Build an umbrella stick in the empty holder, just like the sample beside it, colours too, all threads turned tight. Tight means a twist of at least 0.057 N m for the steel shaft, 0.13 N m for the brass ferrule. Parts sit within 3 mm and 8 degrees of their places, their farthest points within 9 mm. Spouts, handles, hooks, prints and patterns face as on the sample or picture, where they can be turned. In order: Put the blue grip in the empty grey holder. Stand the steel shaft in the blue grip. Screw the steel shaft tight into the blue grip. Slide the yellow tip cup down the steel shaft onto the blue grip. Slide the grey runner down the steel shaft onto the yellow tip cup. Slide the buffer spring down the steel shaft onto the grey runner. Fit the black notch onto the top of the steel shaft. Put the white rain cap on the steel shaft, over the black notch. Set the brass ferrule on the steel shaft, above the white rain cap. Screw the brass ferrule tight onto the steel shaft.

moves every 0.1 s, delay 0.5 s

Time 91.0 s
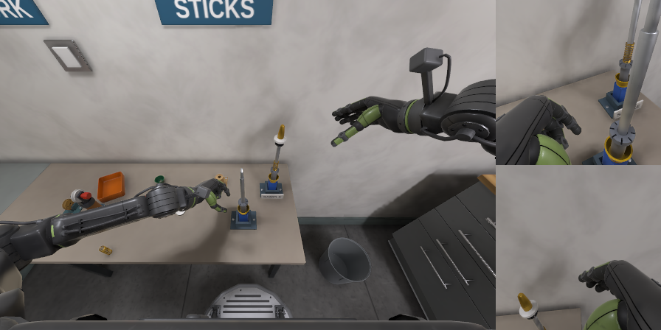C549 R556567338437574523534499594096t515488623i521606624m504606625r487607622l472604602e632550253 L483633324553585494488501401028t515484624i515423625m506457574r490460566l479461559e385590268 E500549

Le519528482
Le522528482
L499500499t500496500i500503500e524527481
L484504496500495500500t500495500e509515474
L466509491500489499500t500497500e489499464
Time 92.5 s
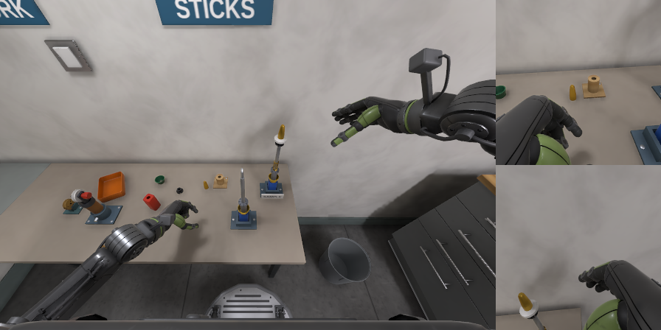C549 R556567339437574523534499594096t515488623i521606624m504606625r487607622l472604602e632551253 L452645312555582517529501404023t515480624i516426625m506457574r490460566l479461559e390606215 E500549

L458509468501481498500
L458508470501481498500
L458507473501481499500
L459507477501481499500
L460505481501481499500
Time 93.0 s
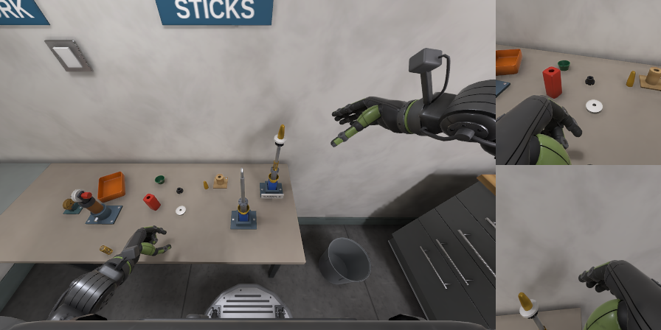C549 R556567339437574523534499594096t515488623i521606624m504606625r487607622l472604602e632551254 L428652296548580536560500420023t515480624i516426625m506457574r490460566l479461559e401597186 E500549

L459504485501481499500
L460503492501481499500
L461502498501482499500
L464501503501484500500
L469500507501486501500e507521514
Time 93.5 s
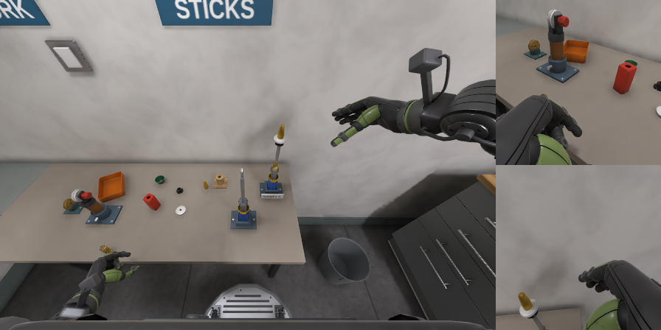C549 R556567339437574523534499594096t515488623i521606624m504606625r487607622l472604602e632551254 L407655283536578552582500443023t515480624i516426625m506457574r490460566l479461559e415593173 E500549

L476500508500489501500e502516513
L484499507500493501500
L492499504
L497499501500499500500
hold
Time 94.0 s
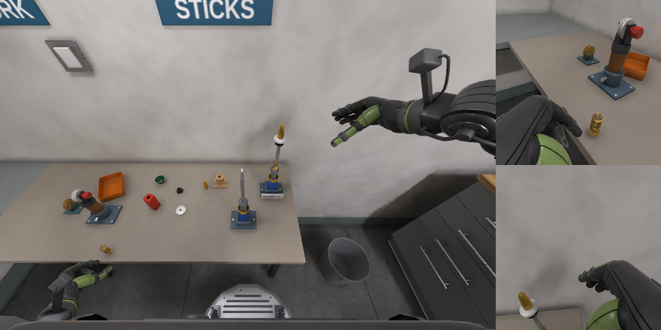C549 R556567339437574523534499594096t515488623i521606624m504606625r487607622l472604602e632551254 L383657281517576563597499475023t515480624i516426625m506457574r490460566l479461559e426602176 E500549

hold
hold
hold
hold
L500501502
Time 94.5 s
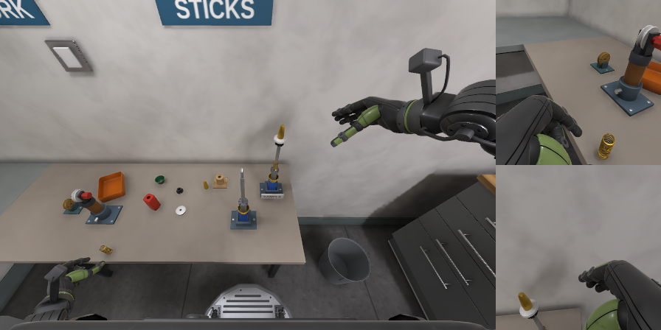C549 R556567339437574523534499594096t515488623i521606624m504606625r487607622l472604602e632551254 L379657283512576564598500482023t515480624i516426625m506457574r490460566l479461559e426606178 E500549

hold
L500500501
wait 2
L500502502500499500500
L500505505
L500508509500499499500
L501510511499498499500t500495500i499505500
L501509512
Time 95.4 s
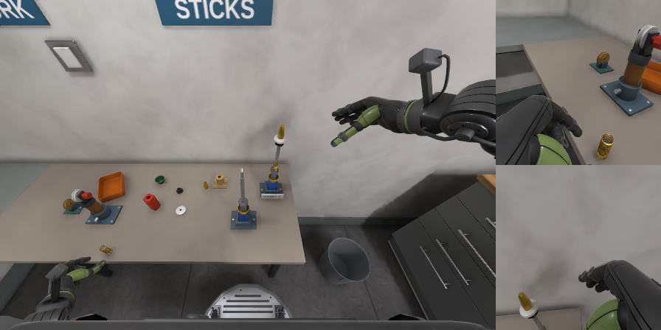C549 R556567339437574523534499594096t515488623i521606624m504606625r487607622l472604602e632551254 L379657283512576564598500482023t515480624i516426625m506457574r490460566l479461559e426606179 E500549

L501506513t500495500i500505500
L502505512t500499500i500502500e497507509
L502503511t500495499i501506499m500500499r500500499l500500499e495505507
L501502508t500498500i500503500m500500501r499500500l500500501e497504506
L500501505t500497499i500504499m500499500l500500499e499503504
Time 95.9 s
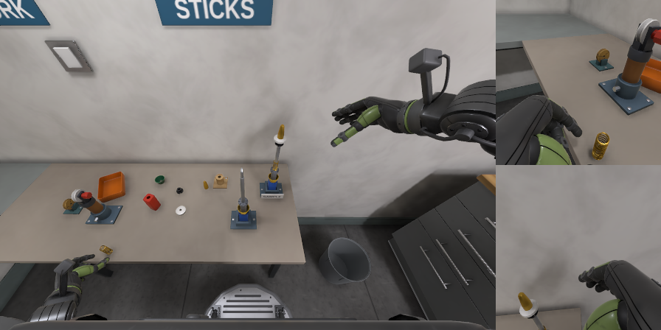C549 R556567339437574523534499594096t515488623i521606624m504606625r487607622l472604602e632551254 L380661288511576564599499484020t515478624i515428626m506457574r490460566l479461559e428612184 E500549

L500501502t500502500i500499500m500500501r500500501l500500501
Lt500500501
Lt500500501
Lt500496500i500503500
Lt500494500
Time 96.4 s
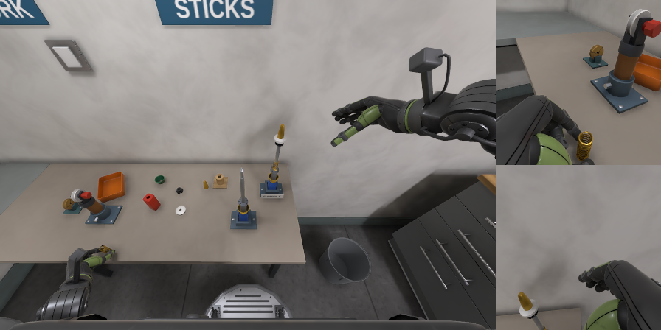C549 R556567339437574523534499594096t515488623i521606624m504606625r487607622l472604602e632551254 L380663293511576564599499484012t515473624i516434625m506457574r490460566l479461559e426614188 E500549

Lt500494500
Lt500495500i500503500
Lt500495500i500503501
Lt500497499i500502500m500500499r500500499l500500499
Lt500495498i500505498m500500497r500500497l500500497
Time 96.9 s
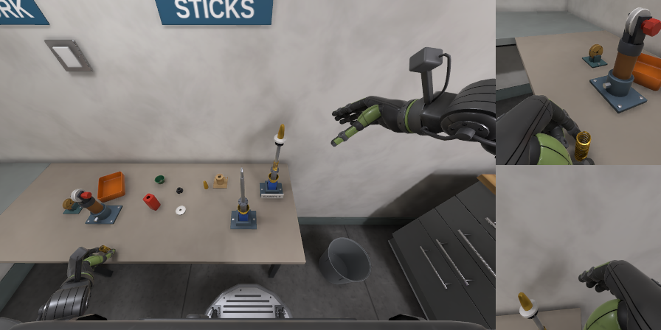C549 R556566339437574523534499594096t515488623i521606624m504606625r487607622l472604602e632550254 L380663293511576564599499484009t515470624i516436625m506457574r490460566l479461560e426614188 E500549

hold
Lt500492498i501508498m500500497r500500497
Lm500500497r500500497l501499498
Lm500500497r500500497l501499498
L500499500m500500497l501499498
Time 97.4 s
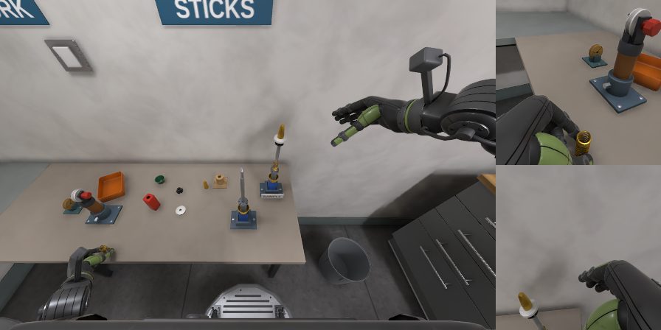C549 R556566339437574523534499594096t515488623i521606624m504606625r487607622l472604602e632551254 L380663293511576564599499484005t515467625i515437626m506457573r490460565l478461559e426614188 E500549

L500496500t501492498m500500497r500499498l500500498
L500493501
L503488504500502500500
L508483508500505500500
L515479515500508500500
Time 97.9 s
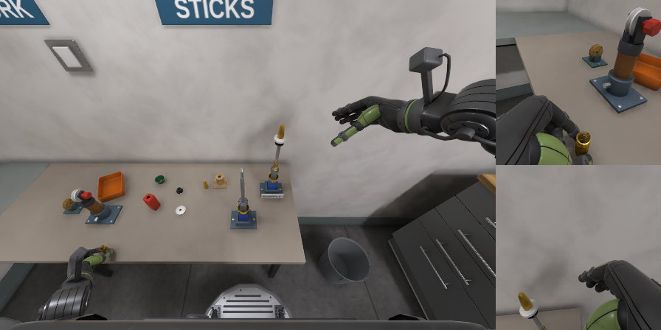C549 R556566339437574523534499594096t515488623i521606624m504606625r487607622l472604602e632551254 L380663293511576564599499484004t515466625i515438626m507457569r490460561l479460555e426614188 E500549

L522477522500511500500
L529476527500515500500
L534476531500517500500e467493514
L536476532500518500500
L537476531500518499500
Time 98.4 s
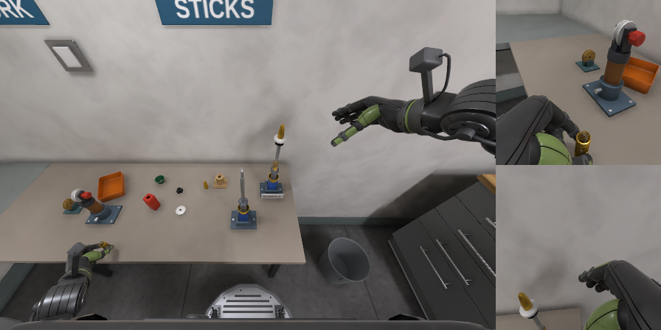C549 R556566339437574523534499594096t515488623i521606624m504606625r487607622l472604602e632551254 L384655297515576563597499477004t515466625i515437626m507457567r490459560l479460554e422612188 E500549

L538475529500518499500
L538474528500518500500
L538474526501519500500
L539473525501519500500e470491538
L540472522500518500500e473490542
